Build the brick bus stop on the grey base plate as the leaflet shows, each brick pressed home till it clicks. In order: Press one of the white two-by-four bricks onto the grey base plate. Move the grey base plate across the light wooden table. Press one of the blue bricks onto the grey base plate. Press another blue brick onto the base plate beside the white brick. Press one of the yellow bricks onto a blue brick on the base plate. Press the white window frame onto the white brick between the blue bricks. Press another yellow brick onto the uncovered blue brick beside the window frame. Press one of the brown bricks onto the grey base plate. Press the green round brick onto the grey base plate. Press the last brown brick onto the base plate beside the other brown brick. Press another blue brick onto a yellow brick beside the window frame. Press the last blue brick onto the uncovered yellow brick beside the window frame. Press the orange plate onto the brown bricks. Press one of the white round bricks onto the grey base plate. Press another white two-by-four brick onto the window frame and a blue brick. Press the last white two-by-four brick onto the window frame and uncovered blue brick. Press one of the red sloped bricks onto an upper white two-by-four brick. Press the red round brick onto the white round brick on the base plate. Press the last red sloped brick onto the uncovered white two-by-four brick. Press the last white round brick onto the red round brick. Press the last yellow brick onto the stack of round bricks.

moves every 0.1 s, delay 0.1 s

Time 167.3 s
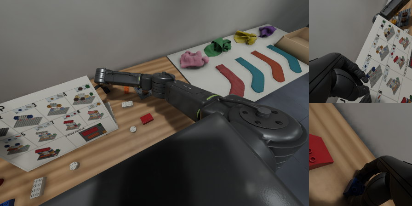C560 R419637351500600500433500574029t513517605i520558606m506559606r492534555l482533550e508585316 L378562260500600500487500401004t512469605i520453606m505453605r492466556l482468550e384550171

Rt502526491i498488496m499488495
R502498499r500500497l501500498
R505490499t503526491i499486496m500487495l501500498e504495506
R511481500500501500500m500486495r500500498e512493510
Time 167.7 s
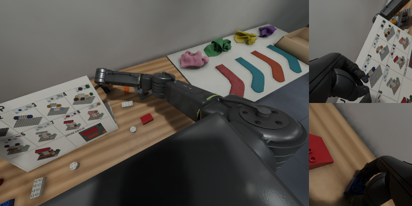C560 R419637351500600500433500574026t513520604i519558605m505558605r492534553l483533548e509585316 L378562260500600500487500401004t512469605i520453606m505453605r492466556l482468550e384550171

R524474501i499486496r500500498l500500498e526493517
R538471501500502500500
R552471501500503500500r500500498l500500498
R561472501500504500500
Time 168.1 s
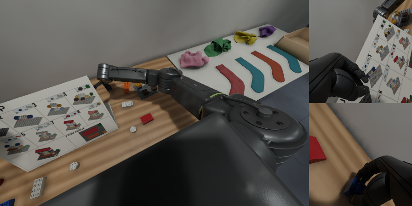C560 R427629351500600500434500575026t513519604i520558605m506558605r492534550l483533546e516583321 L378562260500600500487500401004t512469605i520453606m505453605r492466556l482468550e384550171

R565473501499504500500r499500498l500501498e562494518
R567473501499504500500e563482519
R567473503e563469519
R567473506499503499500r500501499l500501499e562468514
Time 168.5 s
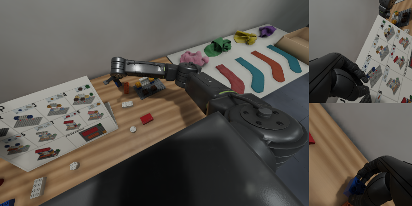C560 R446621352499600501438499578026t513519604i520558605m506558605r491534548l482534544e535582327 L378562260500600500487500401004t512469605i520453606m505453605r492466556l482468550e384550171

R566473512499504499500e559470508
R564472518499504499500
R562471524499504500500
R560471528500504500500
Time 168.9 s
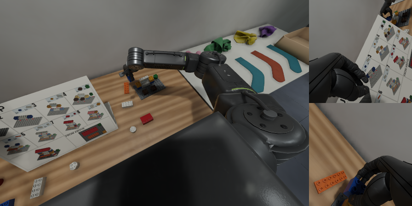C560 R463613355500600500440500580026t513519604i520558605m506558605r492535548l482535543e554572330 L378562260500600500487500401004t512469605i520453606m505453605r492466556l482468550e384550171

R559472531500504500500r500501499
R557477531500504499500
R553495529500504499500
R545516524500504500500
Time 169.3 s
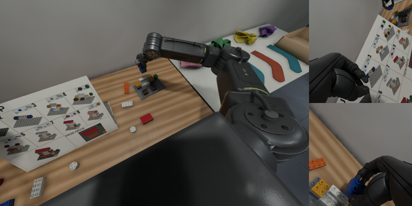C560 R484604365500600500444500583026t513519604i520558605m506558605r492535547l482535543e569567328 L378562260500600500487500401004t512469605i520453606m505453605r492466556l482468550e384550171

R531536516500503500500
R517545509500503500500
R508544503
R503537500500502500500
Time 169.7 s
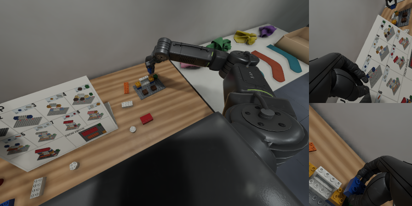C560 R493615371500600500447500585026t513519604i520558605m506558605r492535547l482535543e577568325 L378562260500600500487500401004t512469605i520453606m505453605r492466556l482468550e384550171

R501524499
hold
hold
hold
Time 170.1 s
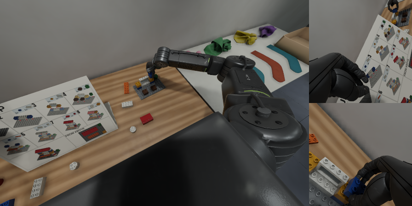C560 R493622371500600500448500586026t513519604i520558605m506558605r492535547l482535543e576572324 L378562260500600500487500401004t512469605i520453606m505453605r492466556l482468550e384550171

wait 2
R499502498500499500500
R497504497500498499500
R497505497
hold
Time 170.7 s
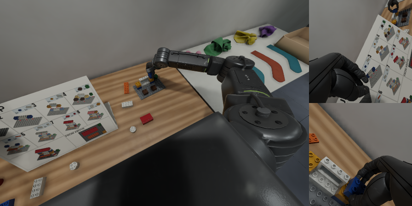C560 R493623371500600500448500585026t513519604i520558605m506558605r492535547l482535543e576573324 L378562260500600500487500401004t512469605i520453606m505453605r492466556l482468550e384550171

R500502499
R500502499
hold
R500502499
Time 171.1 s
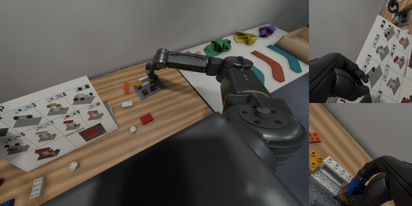C560 R492624370501600500447501585026t513519604i520558605m506558605r492535547l482535543e576573324 L378562260500600500487500401004t512469605i520453606m505453605r492466556l482468550e384550171

R501504499
R501506499
hold
hold
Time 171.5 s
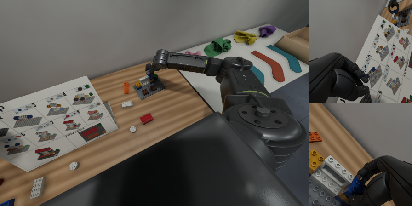C560 R492625370501600500447500585026t513520604i520558605m506558605r492535547l482535543e575574324 L378562260500600500487500401004t512469605i520453606m505453605r492466556l482468550e384550171

R501504500
hold
hold
R501507500t504529489i498484496m499485495r500501500
R501509500t504533487i497482495m499483494
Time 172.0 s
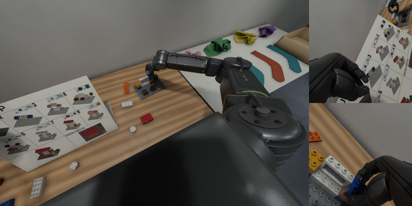C560 R492625371501600500447500585026t513519604i520558605m506558605r492535547l482535543e575574324 L378562260500600500487500401004t512469605i520453606m505453605r492466556l482468550e384550172

R501509499t504533486i497482494m499483493
R502507499i498483494m499484493
Rt504532487m499485494
hold
Rt504531488i498484495
hold
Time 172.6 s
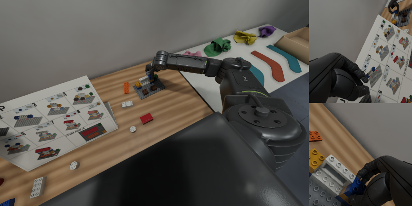C560 R492626371500600500447500585025t513519604i520557605m505557605r492536547l482535543e575574324 L378562260500600500487500401004t512469605i520453606m505453605r492466556l482468550e384550172

Rt503524492i498488497m500489496 L501500499t500502500i500498500m500497500
R501503499t501508498i499496499m500496499 L498507494500498500500t500507500i500492500m500492500
R501500499t500499500i500501500m500501500 L495516486500495500500t500513500i500487500m500487500
Rt500499500 L491527477500492500500t500516500i500483500m500484500e519504470
R501497499t500499500i501502500m500502500 L487536468500490500500t500514500i500487500m500487500
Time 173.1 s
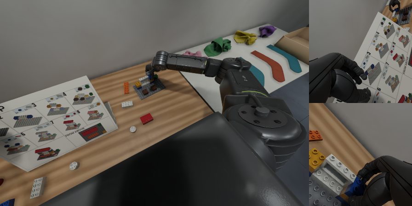C560 R492627370501600500447501585029t513517604i520559605m505559605r492536547l482535543e575574324 L377565257500600500490500401022t512478605i520443606m505443605r492466556l482468550e385551169

Rt500499500i500502500m500502500 L484543460500488500500
R502496499t500495500i500505500m500505500r500499501l500500501 L482548457500487500500
R504489499t500493500i500508500m500508500l501498502 L482551455500486500500
R508481496501499500500t500495500i500506500m500506500r500498505l500499504 L482552455500485501500
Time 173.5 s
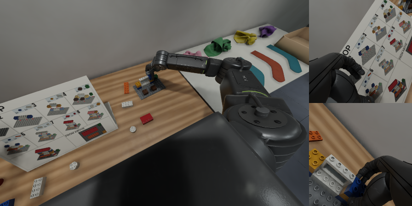C560 R492626370501600500447501585036t513514604i520563605m505562605r492536548l482535543e575574324 L371579246501600500503500400043t512489605i520433606m505433605r492466556l482468550e394553157

R519473490500495500500t500498500r500499504l500499503 L481553455500485501500e536507471
R531469483500490500500m500501500 L481553455500485501500e533507476
R544469476500486500500r500500502l500500503 L482552455500486500500e529508481
R552470472500483500500 L482552454499486500500e526506484
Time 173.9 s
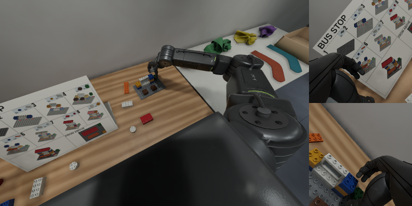C560 R498618367501600501442500581044t513510604i520567605m505567605r492534552l482533547e581570322 L365596232500600501519501402044t512489605i520433606m505433605r492466556l482468550e406554147

R556471469499482501500r500500502 L481552455499486500500e523508487
R558471468499482500500r500500502l500500501 L481552455499486500500
R558472468499481500500 L483551459500486501500
R558473468499481500500r500500502 L485549464500487501500
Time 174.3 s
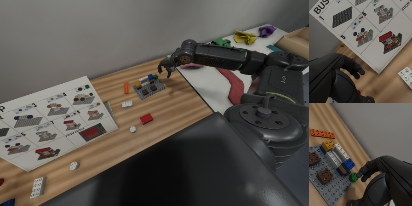C560 R515609358501600501428500569044t513510604i520567605m505567605r492534554l482533549e598561312 L358613218501600500534500406044t512489605i520433606m505433605r492466556l482468550e413558143

R558473468499481500500l501500501 L489542474500490501500
R557472468499482501500 L494534483499493500500
R554473470499483501500e528472444 L497522491
R550475472500484501500
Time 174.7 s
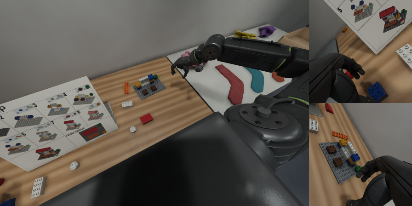C560 R533601348500600500415500553044t513510604i520567605m505567605r492534556l482533550e611549295 L355626210500600500544500410044t512489605i520433606m505433605r492466556l482468550e416560142

R542480477500487500500
R532485482499491500500
R520491489499495500500
hold
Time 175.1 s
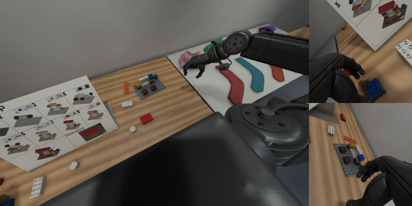C560 R546594341500600501409500541044t513510604i520567605m505567605r492534556l482533550e617542280 L355628210500600500544500410044t512489605i520433606m505433605r492466556l482468550e416560142

R504498498
hold
hold
L501510501
L501519501
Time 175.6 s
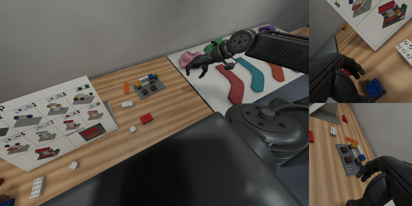C560 R548594340500600500408500540044t513510604i520567605m505567605r492534556l482533550e618542278 L355628210500600500544500410044t512489605i520433606m505433605r492466556l482468550e416560142

L501525501500499501500
L501525501
L501518501e498510503
Le499507502
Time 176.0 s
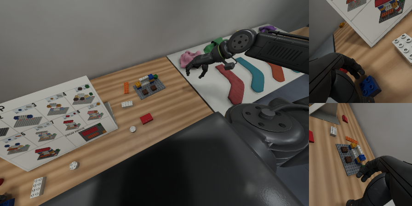C560 R548593340500600500408500540044t513510604i520567605m505567605r492534556l482533550e618542278 L355634210500600500545500411044t512489605i520433606m505433605r492466556l482468550e414562143

hold
hold
hold
Lt500496500i500503500m500503500
Lt500490500i500509500m500508500
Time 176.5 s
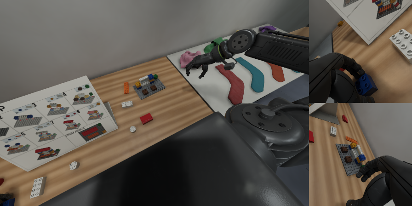C560 R548594340500600500408500540044t513510604i520567605m505567605r492534556l482533550e618542278 L355637210500600500545500411044t512489605i520433606m505433605r492466556l482468550e414563143

L500500499t500487500i500513500m500512500
Lt500496500i500502499m500504500
Lt501492498i500504498m500503498r500500499l501499499
L500500500t502482495i499508497m500506497r500500497l501500498
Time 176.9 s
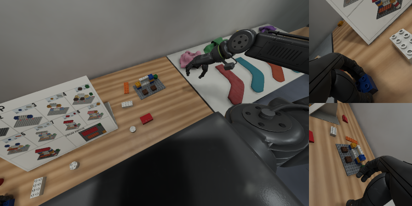C560 R548594340500600500408500540044t513510604i520567605m505567605r492534556l482533550e618542278 L355637210499600500545500411029t512482605i520441606m505441606r492466556l482468550e414563143

L500498500t503475492i499513497m500511496l501500498
L500490500l501500498
L500482500t502476492i498514497m499512496r500500498l501500498
L500476500m499512496r500500498l500500498
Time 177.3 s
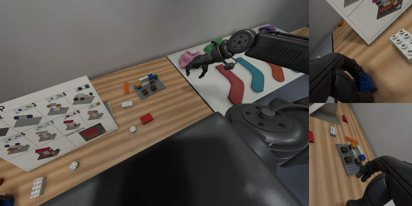C560 R548594340500600500408500540044t513510604i520567605m505567605r492534556l482533550e618542278 L355636210499600500545500411026t513480604i520441605m506440605r492467553l483467548e414563143

L500475500r500500498l500500498
L500482500501500499500
L500490500r500500498l500500498
hold
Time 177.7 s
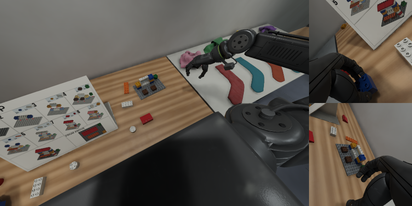C560 R548594340500600500408500540044t513510604i520567605m505567605r492534556l482533550e618542278 L355630210499600500545500411026t512480604i520441605m505441605r492467551l482467546e416561142

hold
Lr500499498l500499499
hold
R501499500 L500499500
R501495500e500496500 L500495500e500497500
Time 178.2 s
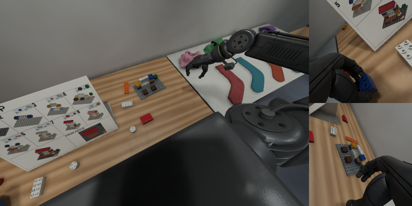C560 R548594340500600500408500540044t513510604i520567605m505567605r492534556l482533550e618542278 L355628210500600501545500411026t512480604i520441605m505441605r492466548l482466544e416560142

R500488500e500489500 L500488500e500490500
R500480500e500482500 L500479500r500499499l500499499e501482500
R500471500e500475500 L501471500e501474499
R500469500e500474499 L501469500e501471500
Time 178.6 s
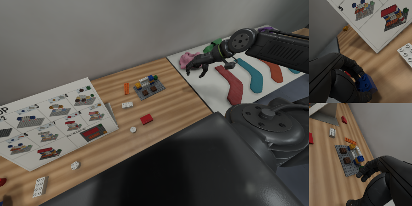C560 R548593341500600500408500540044t513510604i520567605m505567605r492534556l482533550e618542278 L355627210500600501545500411026t512480604i520441605m505441605r492465548l482466543e416561142

R500470500e500473499 L501470500e501471500
R500471500e500473499 L500471500r499499499e501472500
R500472500e500473500 L500472500e500473500
R500473500e500473500 L500473500e500473500
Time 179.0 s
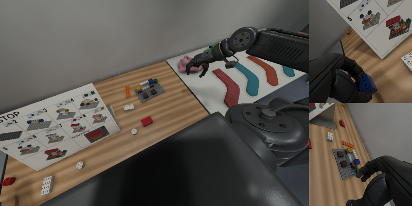C560 R548592341500600500408500540044t513510604i520567605m505567605r492534556l482533550e618542278 L355626210500600501545500411026t512480604i520441605m505441605r492465547l482465543e416560142

R500473500e500473500 L500473500e500473500
R500473500e500473500 L500474500e500473500
R500477500e500473500 L500477500e499475501
R500484500e500478500 L500484500e499480501
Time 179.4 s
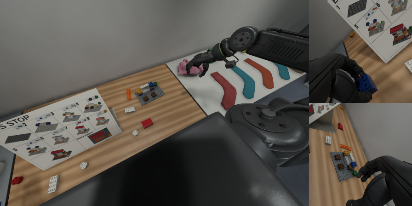C560 R548592341500600500408500540044t513510604i520567605m505567605r492534556l482533550e618543278 L355626210500600501545500411026t512480604i520441605m505441605r491464547l482465543e416561142

hold
L500497500
hold
hold
